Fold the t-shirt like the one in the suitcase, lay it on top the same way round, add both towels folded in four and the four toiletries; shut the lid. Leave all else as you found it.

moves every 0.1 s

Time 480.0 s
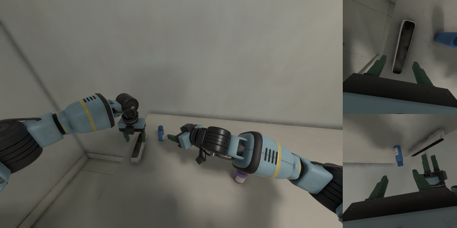C536 R503594342443549566424500435067e605578277 L456611346500600500600500498072e407552287 E500534

R493519516502496502500e495505500 L501522501
R492518514502497502500e492508501 L500525500
R491519512502497502500e491510501 L500526499
R493515510502498501500e492507501 L500522499
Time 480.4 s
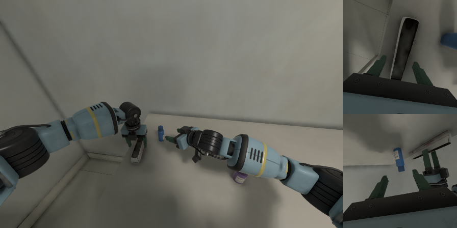C536 R500602348438545565428500431067e602581277 L456622347500600500600500498072e409558287 E500534

R495510507502499501500 L500516500
R497505503 L500509500
R499502501
hold
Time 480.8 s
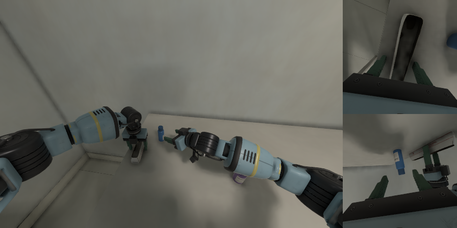C536 R498605350437543565428500430067e601583277 L456627347500600500600500498072e409560287 E500534

L500500500
L500500500500500500497
hold
L500500500500500500497
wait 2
L500500500500500500497
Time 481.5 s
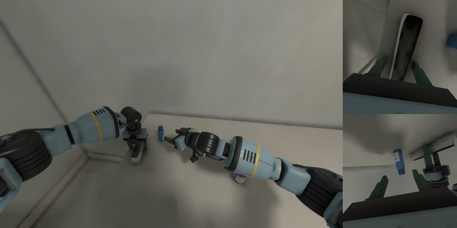C536 R498605350437543565428500430067e601583277 L456627347500600500600500498069e409560287 E500534

L500500500500500500497
hold
L500500500500500500497
hold
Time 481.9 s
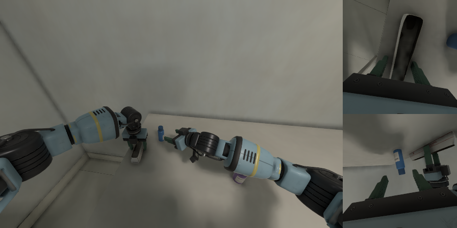C536 R498605350437543565428500430067e601583277 L456627347500600500600500498063e409560287 E500534

L500500500500500500497
hold
L500500500500500500497
hold
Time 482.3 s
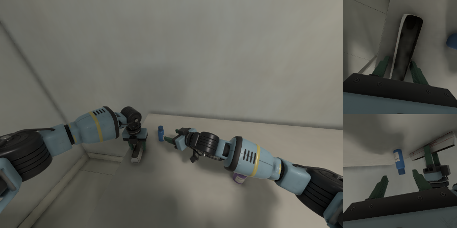C536 R498605350437543565428500430067e601583277 L456627347500600500600500498057e409560287 E500534

L500500500500500500497
hold
L500500500500500500497
hold
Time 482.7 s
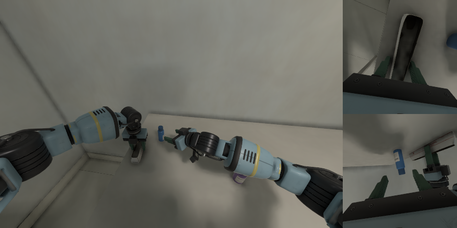C536 R498605350437543565428500430067e601583277 L456627347500600500600500498051e409560287 E500534

L500500500500500500497
hold
L500500500500500500497
hold
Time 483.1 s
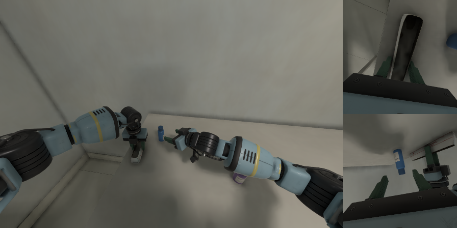C536 R498605350437543565428500430067e601583277 L456627347500600500600500498045e409560287 E500534

L500500500500500500497
hold
L500500500500500500497
hold
L500500500500500500497
hold
L500500500500500500497
L500500500500500500497
L500500500500500500497
R499501500 L500498500500500500497
R497504503 L499488499500499500497
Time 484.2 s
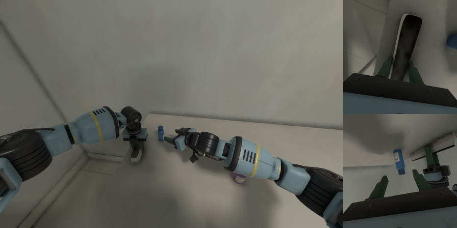C536 R498605350437543565428500430067e600583277 L456626347500600500600500498042e409560287 E500534

R493507506 L498475499500497500497
R489511509 L496461499500495500497
R487513511500499500500 L495454497500494500497
R488512511 L494457496500492500497
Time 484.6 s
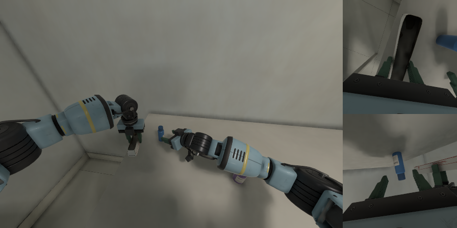C536 R493610354437544564429500430067e595585279 L455609346500600500600500506042e406553286 E500534

R490510510 L494464494500489500497e491480497
R492509509 L494471493500485500497e489483495
R493507507 L493475492501483499497
R494506507 L492478490500482499497
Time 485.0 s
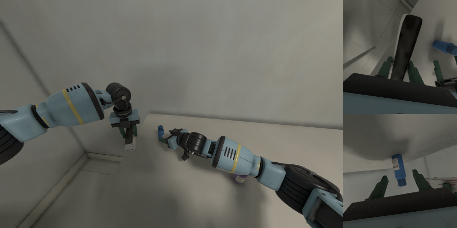C536 R490613358437543564429500430067e590586280 L452597342501600501596499528042e401545284 E500534

R494504506 L492479489501482500500
R495505506 L492482489501482500497
R495505505 L492483489501482500497
R495504505e493497503 L493485488500482499500
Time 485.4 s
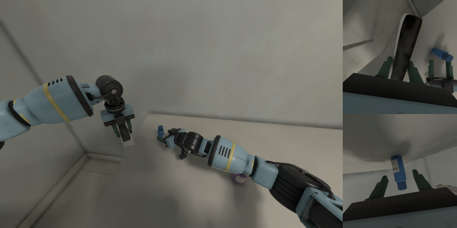C536 R487615360437543564429500430067e586586281 L448589337501600502585498553042e396542281 E500534

R496504505 L493486488500482499500
R496503505 L494487489501482500500
R496505503499500500500 L495488490501482500500
R496504504 L496488490500482499497
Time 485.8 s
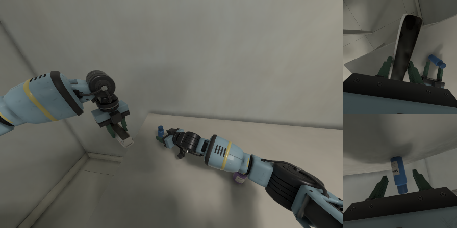C536 R486617362437544564429500430067e584585282 L446585333501600503570497572042e391540278 E500534

R496503504 L496489490500482499500
R496503504 L496489490500482500497
R496503504 L497490490500482500500
R497503504 L498490490500482499500
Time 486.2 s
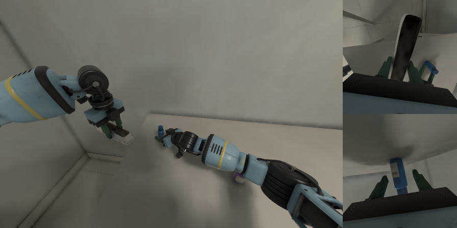C536 R484618364437544564429500430067e581585283 L445580329501600503548497588042e388538275 E500534

R497502503 L499491490501482499500e494492494
R497502503 L499491490501482499500
R497502503 L500493491500482499500
R498503502 L500494491500482499500
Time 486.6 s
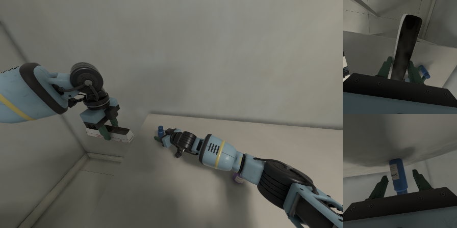C536 R483620365437544564429500430067e578585284 L444577324501600504519495598042e386536273 E500534

R498501503 L500494491500483500500
R498501502 L501496492500486500500
L501498494500490500500
L501499497500495500500
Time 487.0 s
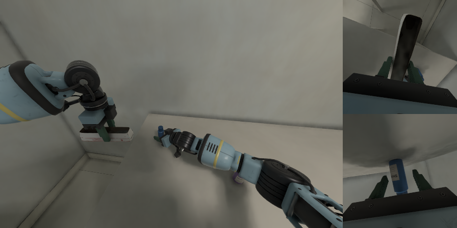C536 R482620366437544564429500430067e577585284 L445576321501600505500495600042e385535272 E500534

R500500500
hold
hold
R500500500500500500494
hold
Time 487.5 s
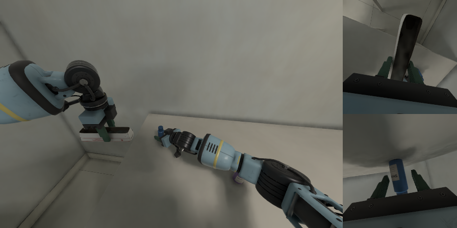C536 R482620366437544564429500430061e577585284 L445576321501600505500495600042e385535272 E500534

R500500500500500500494
hold
R500500500500500500494
hold
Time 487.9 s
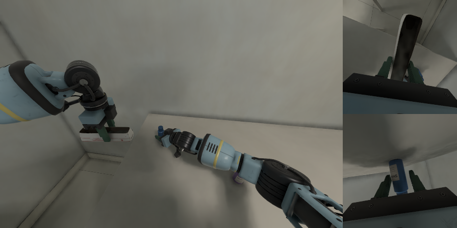C536 R482620366437544564429500430049e577585284 L445576321501600505500495600042e385535272 E500534

R500500500500500500494
hold
R500500500500500500494
hold
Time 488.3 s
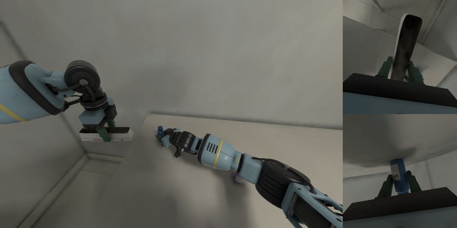C536 R482620366437544564429500430037e577585284 L445576321501600505500495600042e385535272 E500534

R500500500500500500494
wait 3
R500500500500500500494
hold
hold
R500487499
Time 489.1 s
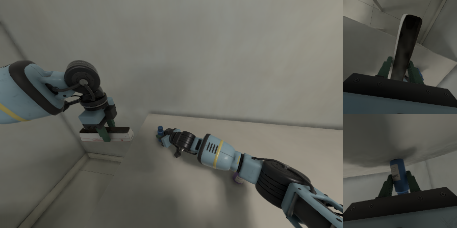C536 R482620366437544564429500430035e577585284 L445576321501600505500495600042e385535272 E500534

R501474498
R504462497
R506459494500500499500e516480506
R509463491500498494500e517470509
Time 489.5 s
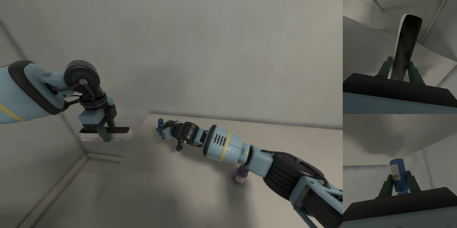C536 R484604364437545564429501430035e582579286 L445575321501600505500495600042e385535272 E500534

R511473487499494487500
R515479484498493483500
R519482481498493482500
R522484479498492483500
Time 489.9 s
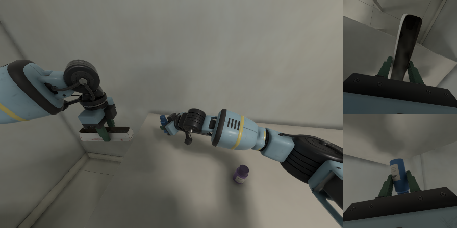C536 R491595357444560558438516423035e589564289 L445575321501600505500495600042e385535272 E500534

R523486478497492483500
R524488478497492482500
R524489478498493482500
R524490480498493483500
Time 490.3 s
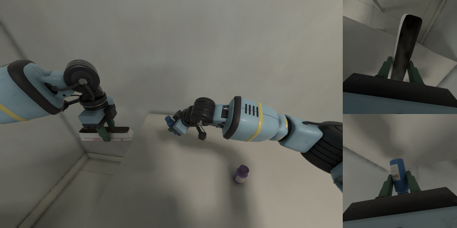C536 R502590348456574551452529417035e596552288 L445575321501600505500495600042e385535272 E500534

R522492482498492483500e508475497
R520492484499490484500
R518491486501488486500
R518492488502487487500
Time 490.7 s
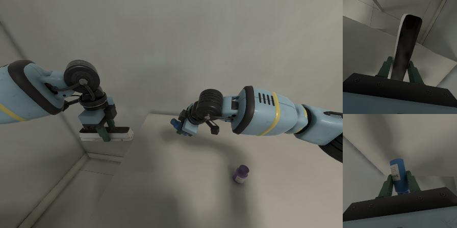C536 R509587342465582546470537412035e599544286 L445575321501600505500495600042e385535272 E500534

R518492489503486487500
R517493489503486487500
R517493489503487487500
R517493489503487488500
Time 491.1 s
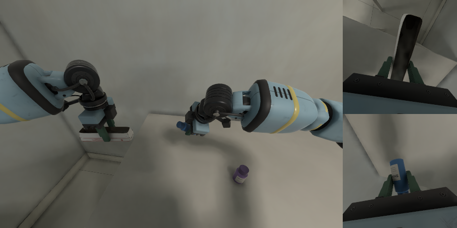C536 R518584337474586544500545411035e604539284 L445575321501600505500495600042e385535272 E500534

R517493490502487488500
R516494491502486487500
R515494491503486487500
R514495491503487487500
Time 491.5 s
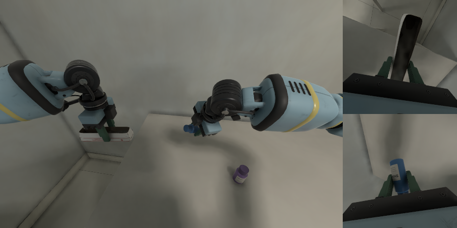C536 R525581333481588543526547416035e607535281 L445575321501600505500495600042e385535272 E500534

R513495492503487488500
R513496492502487488500e503489495
R512496493502487487500
R510496493503486488500
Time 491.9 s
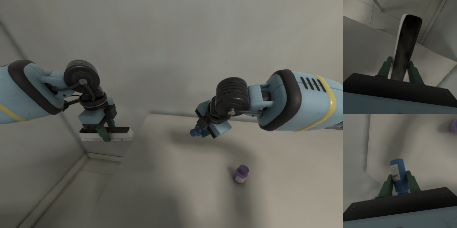C536 R530580330489589544551543425035e609531279 L445575321501600505500495600042e385535272 E500534

R509497493502485489500
R509497494501485489500
R508497494500485490500
R507497494500484490500
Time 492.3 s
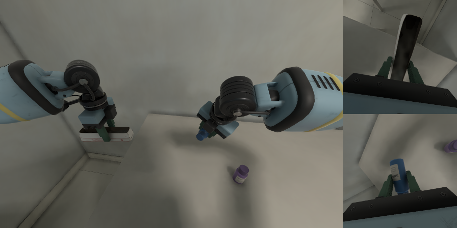C536 R534579327493590544572535440035e610529278 L445575321501600505500495600042e385535272 E500534

R507498494500484491500
R506498494500484491500
R506498494500484490500
R506497494501484490500e502493496
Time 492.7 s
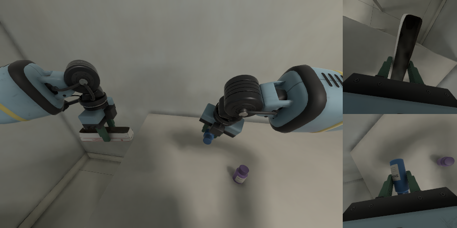C536 R536578325495590543589523461035e612527276 L445575321501600505500495600042e385535272 E500534

R506498495501485491500e503492495
R505498495500485491500e502496497
R504499495500484490500e501496498
R503499496500484490500
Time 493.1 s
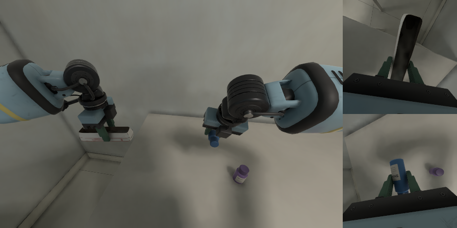C536 R538577323498590543598510483035e613525275 L445575321501600505500495600042e385535272 E500534

R503498497500485491500
R502499497500487493500
R501500498500491495500
R501500499500495497500
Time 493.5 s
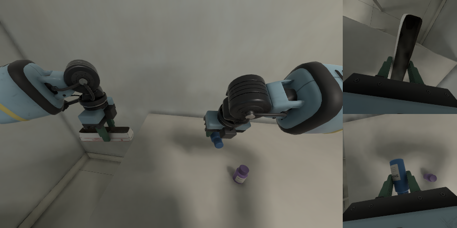C536 R539577322499590543600501499035e613524274 L445575321501600505500495600042e385535272 E500534

hold
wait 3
B500499500
B500498500
L500499500 B500497500
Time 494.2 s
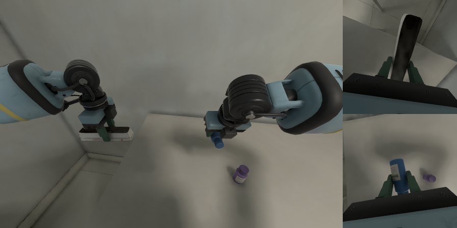C536 R539577322500590543600500500035e613524274 L445575321501600505500495600042e385535272 E500534

B499496500
B499494499
B499493499
B500492500
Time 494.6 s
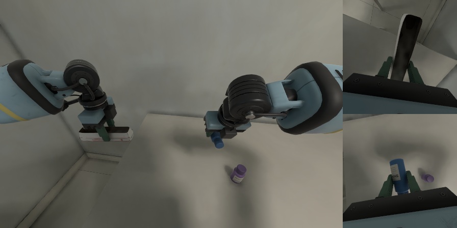C536 R539577322500590543600500500035e614524274 L445575321501600505500495600042e385535272 E500534

R500500500 B500491500
B499490499
B499489499
B499488500
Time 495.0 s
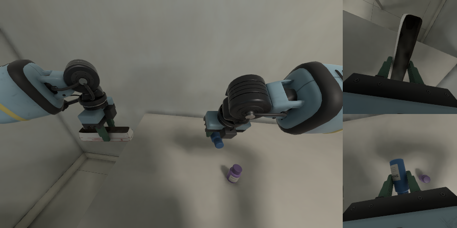C536 R539577322500590543600500500035e613524274 L445575321501600505500495600042e385535272 E500534

B499487500
B498486499
B498485499
B499484499
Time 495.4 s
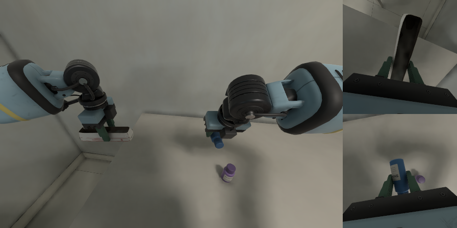C536 R539577322500590543600500500035e614524274 L445575321501600505500495600042e386535271 E500534

B499483499
B498482499
B498481499
B498479499
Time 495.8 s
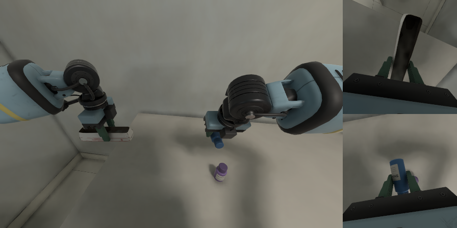C536 R539577322500590543600500500035e613524274 L445575321501600505500495600042e385535272 E500534

B498478499
B498478499
B498477498
B498476498
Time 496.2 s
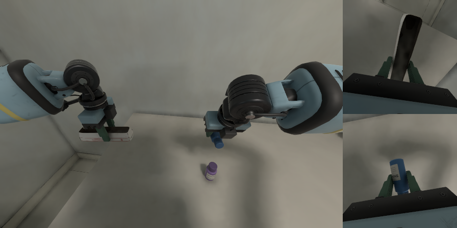C536 R539577322499590543600500500035e615524274 L445575321501600505500495600042e386535272 E500534

B498475499
B498474499
B497473499
B497472498
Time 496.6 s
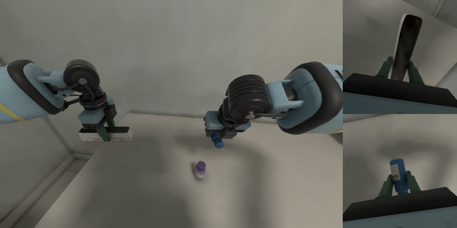C536 R539577322500590543600500500035e615524274 L445575321501600505500495600042e386535272 E500534

B497472498
B498471498
B498470499
B497469499
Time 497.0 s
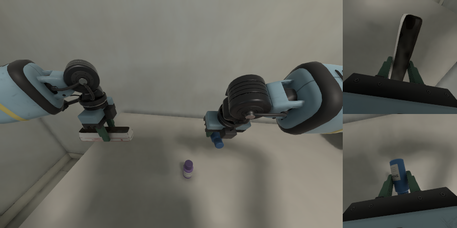C536 R539577322500590543600500500035e615524274 L445575321501600505500495600042e386535272 E500534

B497468498
B497468498
B497467498
B497466498
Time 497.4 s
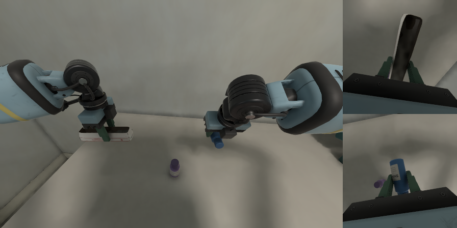C536 R539577322499590543600500500035e615524274 L445575321501600505500495600042e386535272 E500534

B497466498
B497465498
B497464498
B497464498
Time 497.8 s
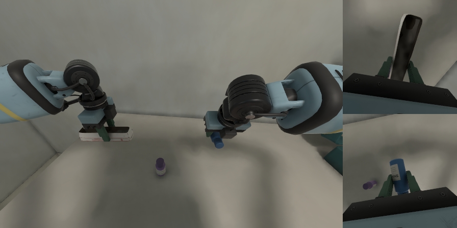C536 R539577322500590543600500500035e613524274 L445575321501600505500495600042e385535272 E500534

B496463498
B496463498
B496462498
B497462498
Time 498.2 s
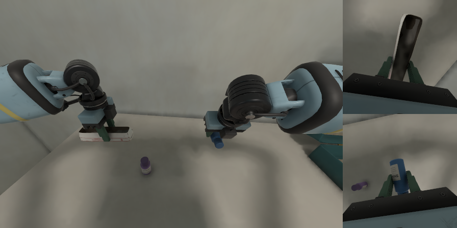C536 R539577322500590543600500500035e613524274 L445575321501600505500495600042e385535272 E500534

B497461498
B497461498
B496460498
B496460498
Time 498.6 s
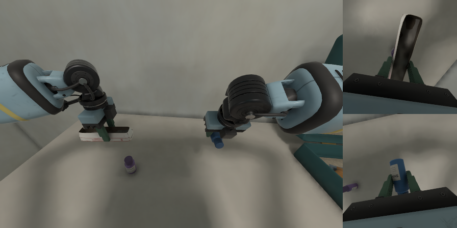C536 R539577322500590543600500500035e613524274 L445575321501600505500495600042e385535272 E500534

B496460498
B496460497
B496459497
B497459498
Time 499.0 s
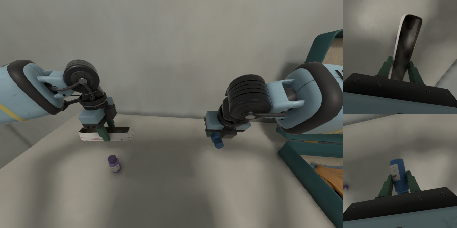C536 R539577322500590543600500500035e613524274 L445575321501600505500495600042e385535272 E500534

B497458498
B496458498
B496458498
B496458498
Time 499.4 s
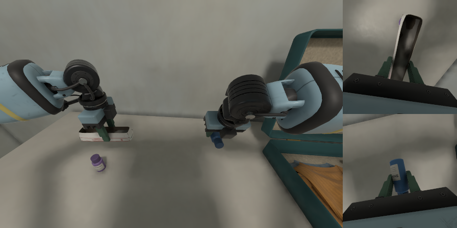C536 R539577322499590543600500500035e613524274 L445575321501600505500495600042e385535272 E500534

B496458497
B496458497
B496458498
B496458498
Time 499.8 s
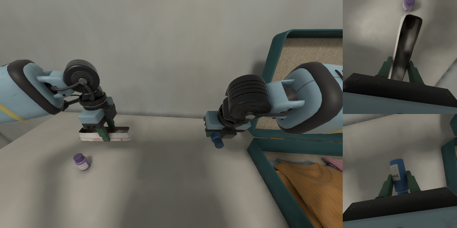C536 R539577322499590543600500500035e613524274 L445575321501600505500495600042e385535272 E500534

B496458498
B496458497
B496458498
B497458498
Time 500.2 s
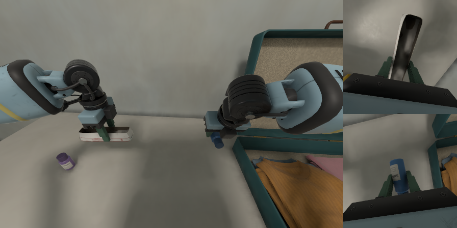C536 R539577322500590543600500500035e613524274 L445575321501600505500495600042e385535272 E500534

B497458498
B496458497
B496459497
B496459498
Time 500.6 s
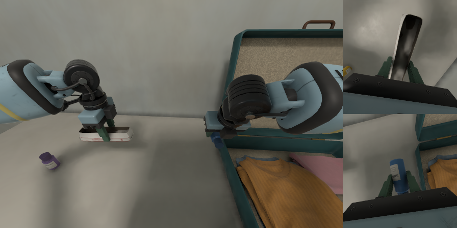C536 R539577322499590543600500500035e613524274 L445575321501600505500495600042e384535272 E500534

B496459498
B496459498
B496460498
B497460498
